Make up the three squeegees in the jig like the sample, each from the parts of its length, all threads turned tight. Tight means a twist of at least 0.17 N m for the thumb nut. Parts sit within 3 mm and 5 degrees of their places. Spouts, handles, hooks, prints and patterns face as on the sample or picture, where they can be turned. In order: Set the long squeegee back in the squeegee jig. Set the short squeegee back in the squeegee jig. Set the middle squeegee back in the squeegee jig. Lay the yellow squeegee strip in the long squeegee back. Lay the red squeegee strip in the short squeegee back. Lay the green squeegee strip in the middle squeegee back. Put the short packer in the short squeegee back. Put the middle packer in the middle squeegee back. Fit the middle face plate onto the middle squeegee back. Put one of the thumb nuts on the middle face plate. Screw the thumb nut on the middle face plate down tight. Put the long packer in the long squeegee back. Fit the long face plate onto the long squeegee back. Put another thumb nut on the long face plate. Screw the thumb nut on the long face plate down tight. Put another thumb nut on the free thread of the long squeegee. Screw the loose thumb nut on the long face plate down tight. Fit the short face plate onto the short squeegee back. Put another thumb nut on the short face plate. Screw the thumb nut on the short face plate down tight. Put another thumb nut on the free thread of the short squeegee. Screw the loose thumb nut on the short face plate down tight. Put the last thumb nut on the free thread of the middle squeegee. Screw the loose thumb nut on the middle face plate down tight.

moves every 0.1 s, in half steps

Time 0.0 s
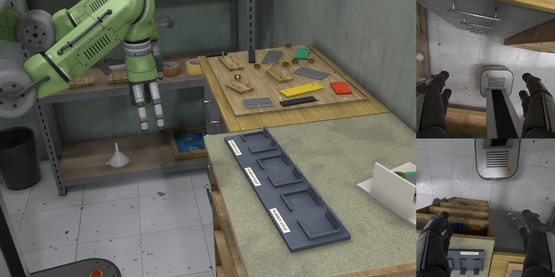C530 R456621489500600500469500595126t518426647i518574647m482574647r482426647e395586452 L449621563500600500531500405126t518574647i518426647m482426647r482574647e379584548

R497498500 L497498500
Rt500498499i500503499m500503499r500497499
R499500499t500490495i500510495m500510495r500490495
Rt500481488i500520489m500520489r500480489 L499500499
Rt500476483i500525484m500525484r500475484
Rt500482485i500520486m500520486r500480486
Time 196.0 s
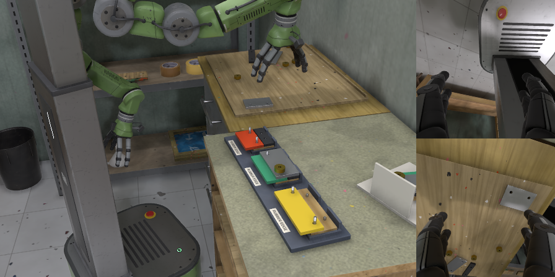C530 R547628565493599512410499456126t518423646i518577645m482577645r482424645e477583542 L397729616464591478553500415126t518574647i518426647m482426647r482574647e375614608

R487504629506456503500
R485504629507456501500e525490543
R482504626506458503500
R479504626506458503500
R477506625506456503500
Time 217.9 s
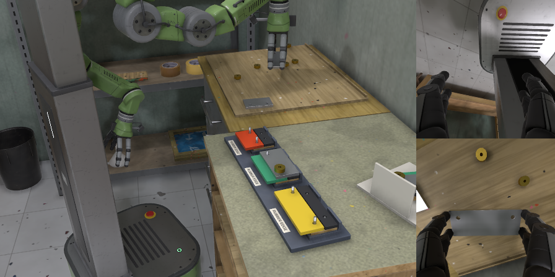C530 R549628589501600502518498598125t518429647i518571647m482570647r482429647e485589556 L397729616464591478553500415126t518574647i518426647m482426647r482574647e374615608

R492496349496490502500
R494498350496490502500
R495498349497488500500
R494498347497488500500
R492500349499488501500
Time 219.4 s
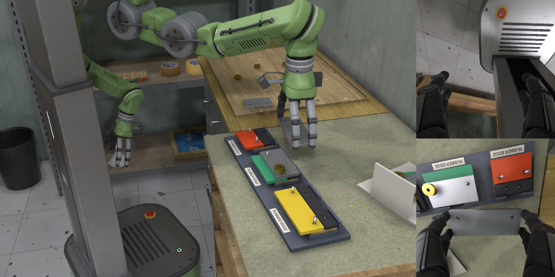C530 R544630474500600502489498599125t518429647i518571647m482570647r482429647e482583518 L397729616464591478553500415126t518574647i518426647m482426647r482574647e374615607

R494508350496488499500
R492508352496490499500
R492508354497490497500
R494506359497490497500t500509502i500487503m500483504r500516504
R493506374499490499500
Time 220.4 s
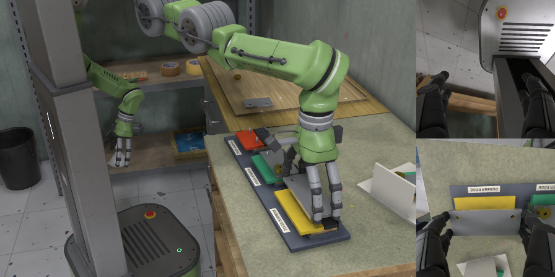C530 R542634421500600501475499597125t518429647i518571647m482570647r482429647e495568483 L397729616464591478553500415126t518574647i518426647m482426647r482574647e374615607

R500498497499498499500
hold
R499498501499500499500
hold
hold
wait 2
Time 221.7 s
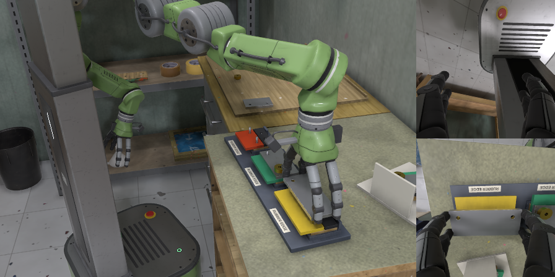C530 R542634421500600500475500597125t518429647i518571647m482570647r482429647e495569483 L397729616464591478553500415126t518574647i518426647m482426647r482574647e374615608

R502504504
R500508503
R499508501
R497508503
R497506503
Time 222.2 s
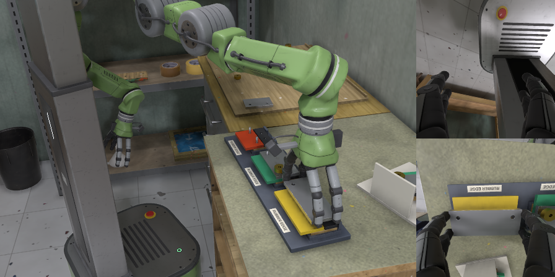C530 R542636422500600500475500597125t518429647i518571647m482570647r482429647e495570483 L397729616464591478553500415126t518574647i518426647m482426647r482574647e374615608

hold
hold
hold
R499504501
R499510501
R500512503
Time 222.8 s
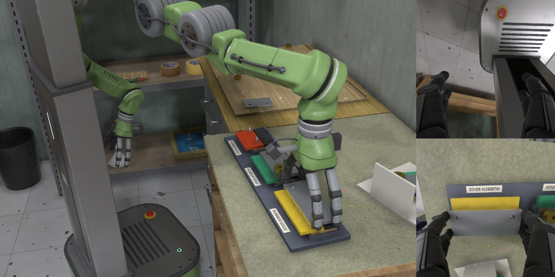C530 R542638422500600500475500597125t518429647i518571647m482570647r482429647e495571483 L397729616464591478553500415126t518574647i518426647m482426647r482574647e374615608

R499508501
R499504501
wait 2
Rt500504501i500494502m500491502r500509502
Rt500501500i500501500m500501500r500501500
Rt500499500r500499500
Rt500498500i500502500m500502500r500498500
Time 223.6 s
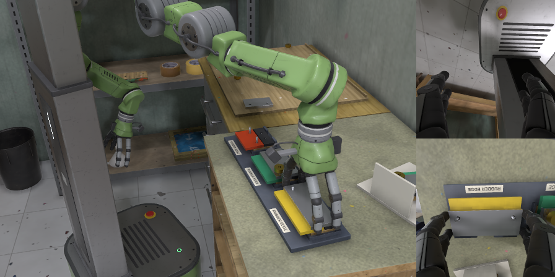C530 R542640422500600500475500597126t518427646i518573646m482573646r482427646e495571483 L397729616464591478553500415126t518574647i518426647m482426647r482574647e374615608

Rt500498500i500502500m500501500r500498500
Rt500497500i500502500m500502500r500498500
Rt500497499i500503499m500503499r500498499
Rm500503499r500498499
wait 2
R499496501
R499488501
R499476501
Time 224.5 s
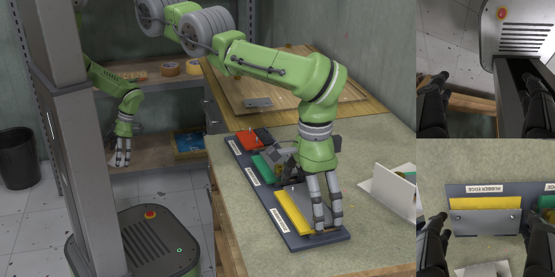C530 R543639422500600500475500597126t518424645i518576645m482576645r482424645e495571483 L397729616464591478553500415126t518574647i518426647m482426647r482574647e374615608

R497464503
R497462503
R499468501
R499480501
R500488503
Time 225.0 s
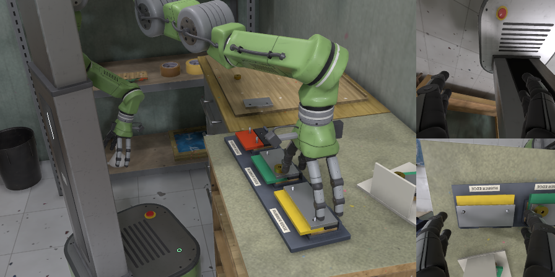C530 R542631422500600500475500597126t518424645i518576645m482576645r482424645e495568483 L397729616464591478553500415126t518574647i518426647m482426647r482574647e374615608

hold
R499498501
hold
R499498504500498500500t500508501i500493501m500495501r500505501
R499498510500496500500t500514501i500488501m500490501r500510501
R499498527500490500500t500514501m500490501r500510501
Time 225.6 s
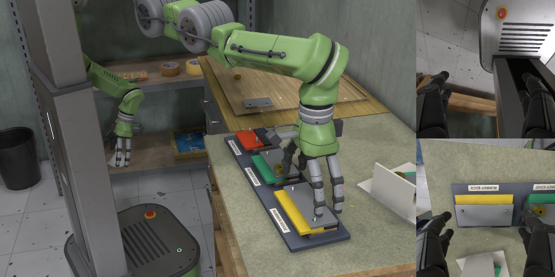C530 R542631423500600500473500596118t518434647i518568647m482569646r482431646e495568484 L397729616464591478553500415126t518574647i518426647m482426647r482574647e374615608

R503496549500482500500t500510500i500488500m500488500r500512500
R505494579501474501500t500506500i500488500m500488500r500512500
R507492606500464500500t500505500i500488500m500488500r500512500
R506492624500458500500t500504500i500488500m500487500r500512500
R507492634501454501500t500505500i500488500m500487500r500512500
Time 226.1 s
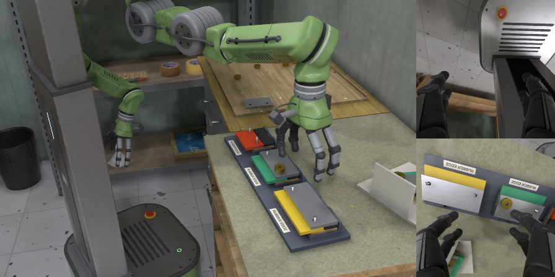C530 R544630447501600499446501584091t518444647i518551647m482552646r482448647e490575499 L397729616464591478553500415126t518574647i518426647m482426647r482574647e374615608

R507492637501452501500t500506500i500488500m500488500r500512500
R507494637501452501500t500508500i500488500m500488500r500512500
R507496637501452501500t500509500i500488500m500488500r500512500
R507494637503450500500t500509500i500488500m500488500r500512500e472514564
R509496638503450500500t500509500i500488500m500488500r500512500e475522559 Le499500499
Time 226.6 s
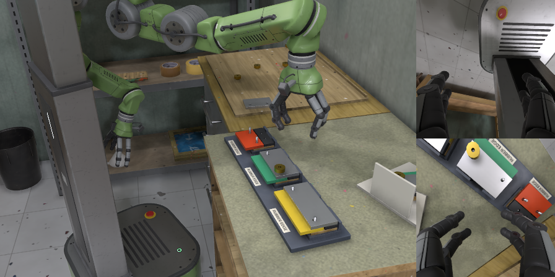C530 R547628482501600499416501554062t518456647i518534647m482534646r482465647e482579519 L397729616464591478553500415126t518574647i518426647m482426647r482574647e374615608

R507496637501452501500t500509500i500489500m500489500r500512500e479524551
R507498637501452501500t500511500i500495500m500495500r500505500e480522547 Le499500499
R507500637501452501500t500512500i500496500m500495500r500505500e484522543 Le500498500
R509500638503452500500t500512500
R509500638503452500500t500502499i500494499m500494499r500506499
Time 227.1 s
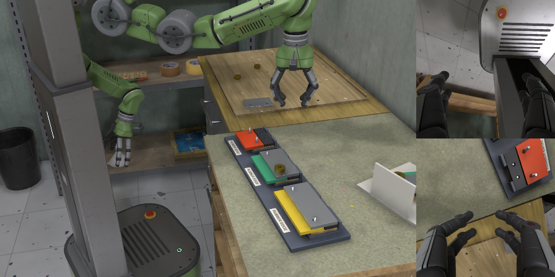C530 R549628517501600499401501514037t518472647i518525647m482525646r482475647e476585532 L397729616464591478553500415126t518574647i518426647m482426647r482574647e374615608

R507500637503452500500t500504498i500490497m500489497r500511497
R507502637501452501500t500501500i500499500m500499500r500501500
R507504637501452501500t500506499i500497499m500497499r500503499
R507506637503452500500t500500501i500505502m500506502r500494502
R509506636503452500500t500501501i500504501r500496501
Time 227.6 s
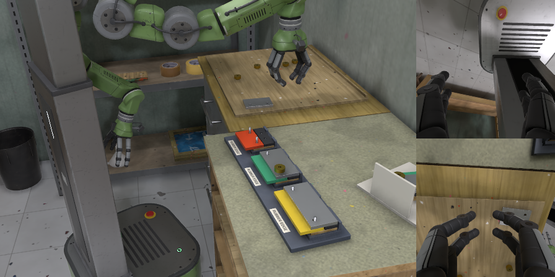C530 R551629552500600499404500472030t518475646i518521646m482521646r482478646e477585540 L397729616464591478553500415126t518574647i518426647m482426647r482574647e374615608

R509506636503450500500t500500501
R507506637503450500500
R507508637503452500500e534490549
R509508638501452499500
R509508638501452499500
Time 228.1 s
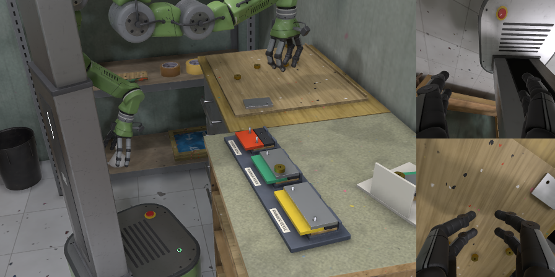C530 R554631587500600499425499434033t518475647i518524647m482524647r482476646e485583552 L397729616464591478553500415126t518574647i518426647m482426647r482574647e374615608

R509508636501452499500
R507508631503454500500
R507508620503458500500
R507506606504462498500
R505504585503470497500
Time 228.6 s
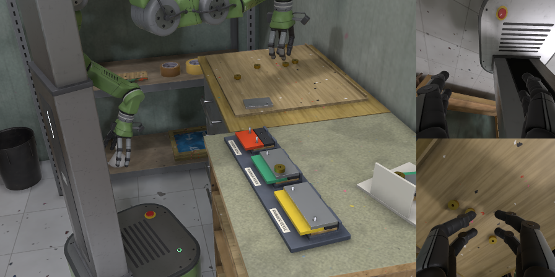C530 R556633617499600499455499411033t518475647i518524647m482524647r482476646e495578569 L397729616464591478553500415126t518574647i518426647m482426647r482574647e374615608

R503502561503478497500
R502500538501486499500
R500500520
R500500506503498500500
hold
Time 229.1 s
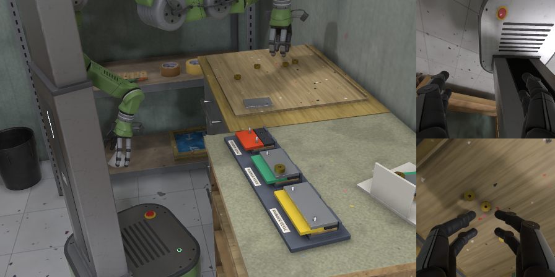C530 R556634625500600500463500407033t518475647i518524647m482524647r482476646e498576575 L397729616464591478553500415126t518574647i518426647m482426647r482574647e374615608

hold
R499498499
hold
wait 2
R498500496
hold
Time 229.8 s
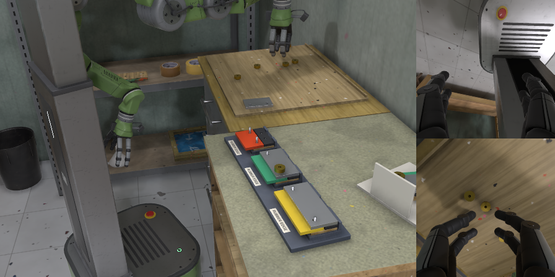C530 R556634625500600500463500407033t518475647i518524647m482524647r482476646e498576575 L397729616464591478553500415126t518574647i518426647m482426647r482574647e374615608

hold
hold
R501504499
R503512497
R503524497
R500530497
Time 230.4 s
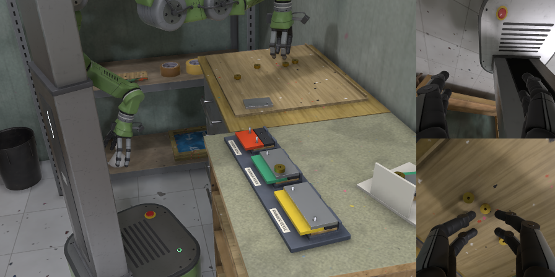C530 R557637624500600500463500407033t518475647i518524647m482524647r482476646e498577575 L397729616464591478553500415126t518574647i518426647m482426647r482574647e374615608

R499534499
R499532499
R499526499
R499516499
R499506499
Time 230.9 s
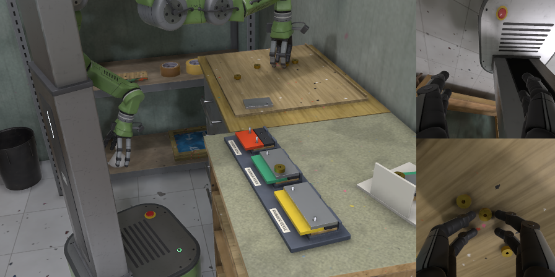C530 R557644624500600500463500407033t518475647i518524647m482524647r482476646e498581575 L397729616464591478553500415126t518574647i518426647m482426647r482574647e374615608

R499502499
hold
hold
Rt500506500i500495500m500494500r500505500
Rt500512500i500489500m500489500r500511500
Rt500512500i500488500m500488500r500512500
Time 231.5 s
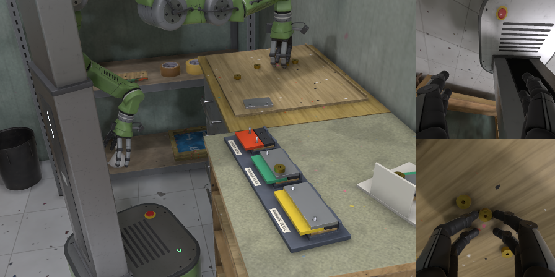C530 R557644624500600500463500407021t518482647i518520647m482519647r482482647e498581575 L397729616464591478553500415126t518574647i518426647m482426647r482574647e374615608

Rt500503499i500495499m500495499r500505499
Rt500504497i500491496m500494497r500506497
R499502499t500508495i500486494m500491495r500508495
R499494499i500487495m500492496
R499484499t500509497i500489496m500495498r500505498
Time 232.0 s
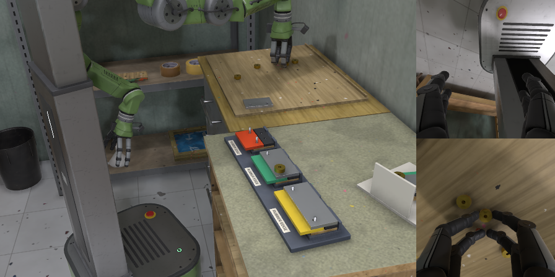C530 R557644624500600500463500407019t518483646i518518646m482508642r482493642e498581575 L397729616464591478553500415126t518574647i518426647m482426647r482574647e374615608

R499468499t500505499i500493499m500503502r500498502
R499454499i500494499m500505503r500495503
R497446494t500504499
R497448486m500502501
R498458468r500499500
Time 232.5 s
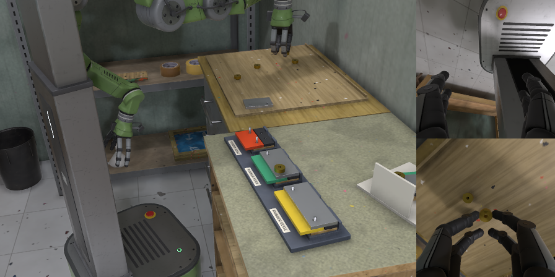C530 R557632623500600501463501407020t518483647i518519647m482512645r482488645e497577574 L397729616464591478553500415126t518574647i518426647m482426647r482574647e374615608

R499472441
R498484410t500505498i500492497m500499499r500502499
R496488383500498500500t500506498i500490497m500498499r500503499
R493490363t500507497i500489496m500496498r500504498
R491490353499498501500t500508497i500488496m500496498r500504498
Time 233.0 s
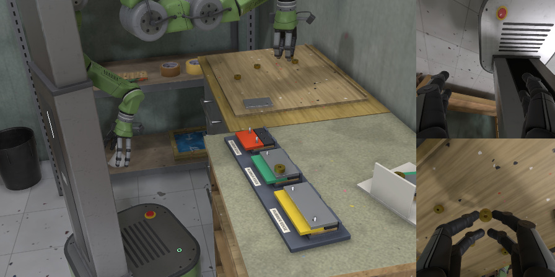C530 R556628596501600501464502407019t518483646i518518647m482509644r482491643e490579559 L397729616464591478553500415126t518574647i518426647m482426647r482574647e374615608

R489490352t500509497i500487495m500495498r500504498
R489492352t500509497i500486495r500504499e462508439
R488494350497498500500e465514444
R487494352e469520451 Le497500500
R485494350e473516455
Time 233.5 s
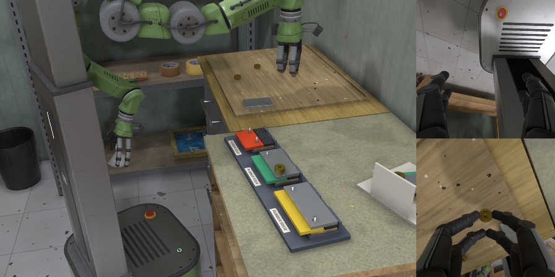C530 R553626558501600501465502406019t518483646i518518646m482507643r482493643e480583544 L397729616464591478553500415126t518574647i518426647m482426647r482574647e374615608

R484496349e478512459
R481498349497498503500e481506462
R478498349e486508465 Le500498500
R478500352497498500500
R477502351497498500500
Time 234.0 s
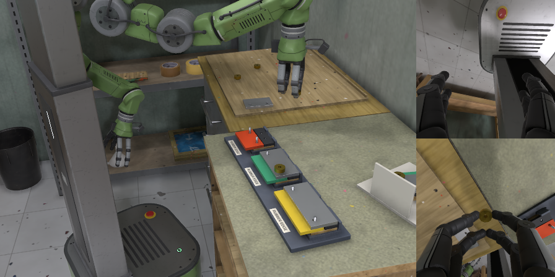C530 R548626519501600501466501406019t518483646i518518646m482507643r482494643e476585534 L397729616464591478553500415126t518574647i518426647m482426647r482574647e374615608

R474504351
R474502351497498500500
R472504352
R471506354
R468506354497498500500
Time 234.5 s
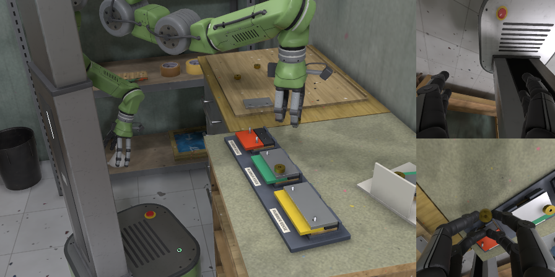C530 R541627482500600501467501406019t518483646i518518646m482507643r482494643e477582523 L397729616464591478553500415126t518574647i518426647m482426647r482574647e374615608

R468508354
R467508355e520476433
R467508361497498500500e517470430
R467506375e515476432
R471508392499498499500e513486435
